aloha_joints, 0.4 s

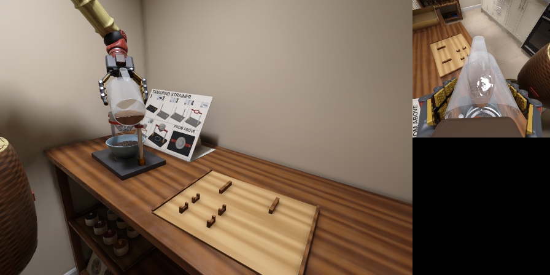R joints -5 12 25 98 -35 72 141, 487 -112 267, -29 -58 -76, -90 44 1, 113. Torso joints 293. Base. Camera 80 -757 384, 76 56 -32, 60 -80 3
[-0.090, 0.210, 0.438, 1.715, -0.618, 1.261, 2.455, 0.85, 0.293, 0.000, 0.000, 0.000]

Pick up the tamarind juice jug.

[-0.107, 0.225, 0.437, 1.704, -0.638, 1.298, 2.473, 0.78, 0.293, 0.000, 0.000, 0.000]
